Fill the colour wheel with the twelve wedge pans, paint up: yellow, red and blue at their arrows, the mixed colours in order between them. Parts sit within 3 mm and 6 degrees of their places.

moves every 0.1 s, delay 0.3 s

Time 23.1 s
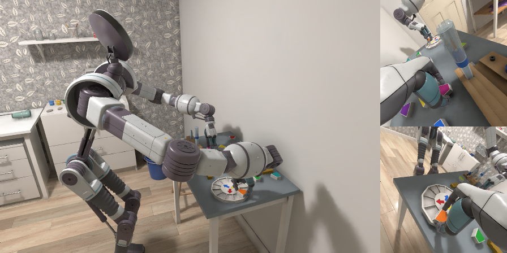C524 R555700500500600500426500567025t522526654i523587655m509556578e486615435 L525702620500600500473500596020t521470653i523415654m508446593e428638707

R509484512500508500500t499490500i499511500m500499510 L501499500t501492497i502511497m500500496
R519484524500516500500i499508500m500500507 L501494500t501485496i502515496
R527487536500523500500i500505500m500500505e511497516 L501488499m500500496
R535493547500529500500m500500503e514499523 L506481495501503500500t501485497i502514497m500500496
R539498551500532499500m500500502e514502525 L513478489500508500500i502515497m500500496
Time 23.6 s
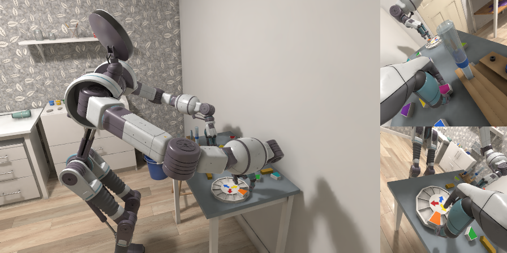C524 R557694503500600500431500573041t522515654i521600655m509554588e486613434 L526702620501600500473500596016t522468653i523419654m509446591e428638707

R537504550501531499500e512505524 L525480478500516500500t502484496i502515496m500500496
R533507543501528499500e509505521 L536486469500523500500i502516495m500500496
R524512530501520499500e506506517 L543496462500527501500m500500496
R515515519501513499500 L542508462501527501500m500500496
R507514508 L531518471501521500500
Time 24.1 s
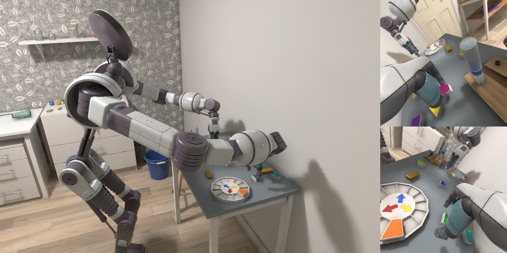C524 R576692526499600499475500597046t521512654i522603655m509554592e494613446 L532692613501600500488500599015t521467653i523419655m509445585e436638703

R502509503 L519521482501513499500i502515496m500499497
R500504500 L508519493500506499500
L502515498
R499500500 L500509500e500500500
L500504500
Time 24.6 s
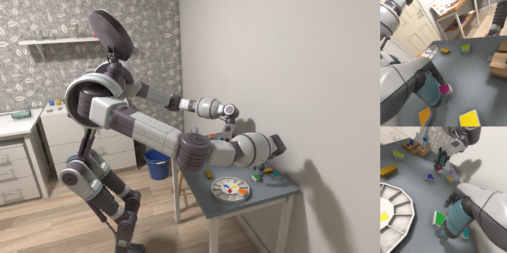C524 R582698533499600500491500600046t521512654i522603655m509554592e496616452 L548698598500600500524500597015t521467653i523419654m509445579e462643680

hold
hold
hold
hold
R501507499t500503500i500497500 Lt501492498i501508498
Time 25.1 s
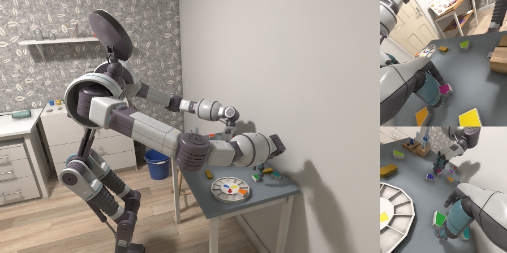C524 R582698533500600500491500600046t521512654i522603655m509554592e496617452 L548702598501600500525500597015t521467653i523419654m509444579e463644678

R501513498t500507500i500494500 L500501500t500499500i500501500
R501516498500501500500t500510500i500490500 Lt500501500i500499500
R501512499t500511500i500489500
R500506500t500510500i501489500 L500498500t500501500i500499500
Rt500510500i501489500 L500495500i500499500
Rt500508500i501494500 L500491500t500505500i499495500m500500501
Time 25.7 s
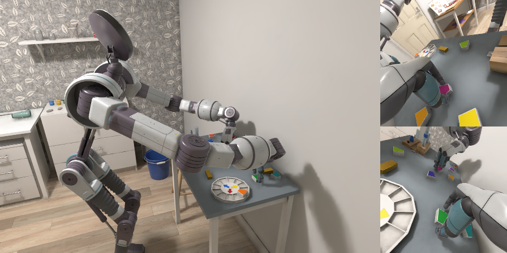C524 R582703532500600500492500600035t521520654i522596655m509554592e495619453 L548702598501600500525500597018t521469653i523418655m509444579e462644678

Rt500499500i500499500 L499487501t501508500i499491500m500501506
Rt501504498i501493498m500500499 L497482505500497500500t501511500i499488500m500502509
Rt502511497i502486497m500500496 L495478512500494500500t500511500i499488500m500502509
R500495500t502518496i503482496 L489479524500489500500t500512500i500488500m500500507
R499488500i502484496m500500496 L483484536500484501500t500508500m500499505
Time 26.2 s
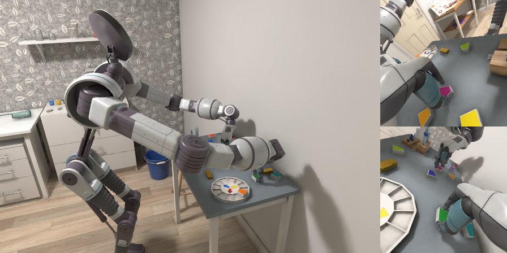C524 R582703532500600500492500600022t521528654i523588655m509554592e495620453 L548699598501600500525500597024t521473653i522413655m509445580e463643679

R494479499500501500500t501518496i502483496m500500496e498487486 L477492546500479501500i500495500m500499504
R486475498500503500500m500500496e494484477 L474497551500476500500e446485545
R473478495500505500500m500500496e487485464 L473500553500474500500e442480544
R461483494500508500500m500500496e479487456 L474500552499475500500e443477539
R450492491500510500500e473489450 L476504547499477500500
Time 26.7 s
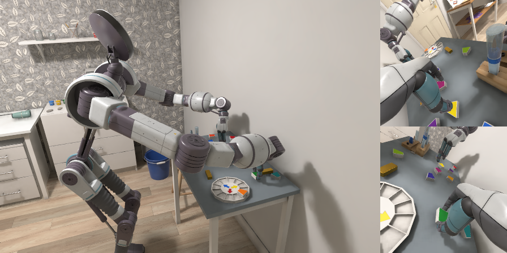C524 R581698532500600500493500600021t521528653i523585655m509554587e495618451 L541690615500600501498499600046t521487653i522397655m509446592e450639694

R446497491501512500500m500500496e470490451 L480506541500481500500
R447502492501511501500e471492458 L486511529500486500500
R455503493501510501500e475493467 L492513518500491500500
R468505495501507501500m500502498 L496514509
R481506497500504501500 L499511503
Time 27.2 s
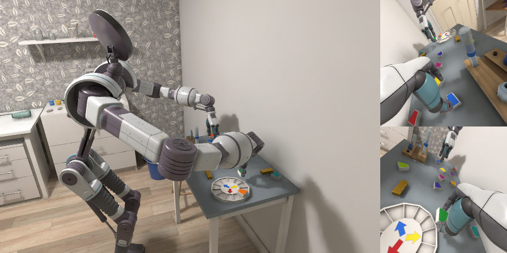C524 R558692529501600499510500600021t521529653i523585655m509554581e484610429 L529691640500600500459500591046t522488653i522397655m509446593e423628713

R492505499500502501500
R497504500
L500500500
hold
hold
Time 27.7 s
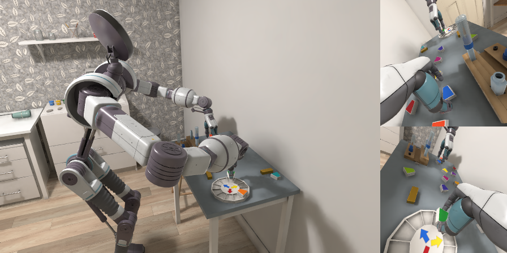C524 R546694528501600500519500598022t521529653i523585655m509556578e475609419 L528696643500600500454500589046t522488653i522397655m509446593e418627715

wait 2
R501501500
R501502500500502500500
R500504500500503500500
R500505500t503517497
R500505500
R500505500
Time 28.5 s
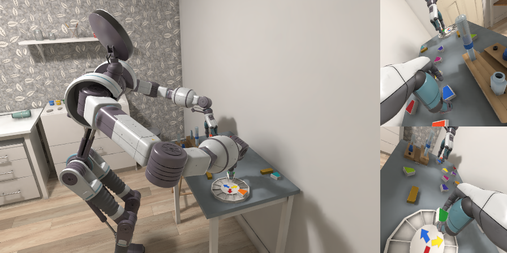C524 R546695528500600500520500598022t521529653i523585655m509556578e475609419 L528696643500600500454500589046t522488653i522397655m509446593e418627715

R500506500
R500506500
R500506500
R500505500
R500505500
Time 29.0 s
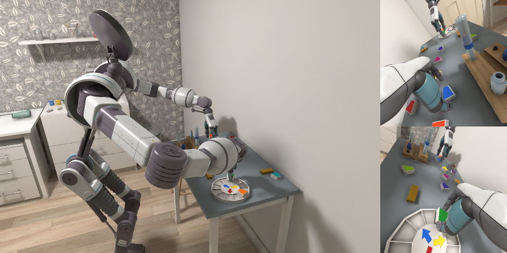C524 R546698528500600500521500598022t522528653i523585655m509556578e475610420 L528696643500600500454500589046t522488653i522397655m509446593e418627715

R500504500
R500503500
hold
hold
hold
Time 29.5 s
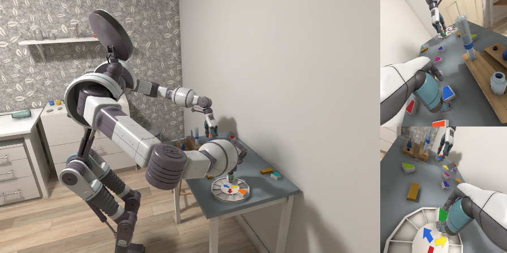C524 R546700528500600500521500598022t522528653i523585655m509556578e475612420 L528696643500600500454500589046t522488653i522397655m509446593e418627715

Le502495502
Re501497499 Le504487504
Le505483505
Le505482505
Le505483504
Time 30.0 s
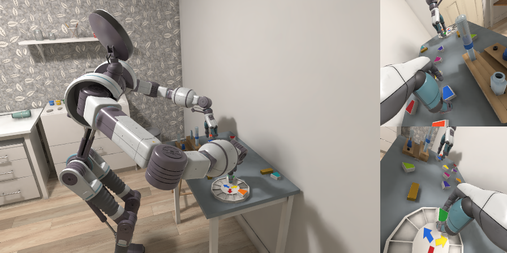C524 R546701528500600500521500598022t522528653i523585655m509556578e475612420 L528696643500600500454500589046t522488653i522397655m509446593e419626715

Le505483504
L500500500e505483504
Le505484503
Le506485502
Le505485502
